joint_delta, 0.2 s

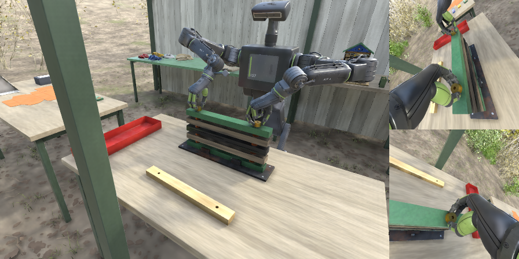R joints 118 32 -119 111 70 -75 103, 509 -147 1016, -1 -1 -100, 93 -37 0, 19, tips 14 31 123, 24 65 125, 5 64 124, -10 41 57, -21 41 51. L joints 100 49 -100 92 117 -56 -35, 509 155 1015, 0 0 -100, -32 95 0, 19, tips 15 -30 124, 24 -63 125, 6 -65 125, -10 -42 57, -22 -41 52. Torso joints 427. Base. Camera 1331 425 1399, -72 -52 -45, -59 81 0

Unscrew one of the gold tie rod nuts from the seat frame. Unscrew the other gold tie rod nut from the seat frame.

R502566497520477621307485t504525490i498487496m501490496r499501499l500500500 L581517400592359605807485t502481493i498508497m500513495r500499499l500499499 T499 B500500500
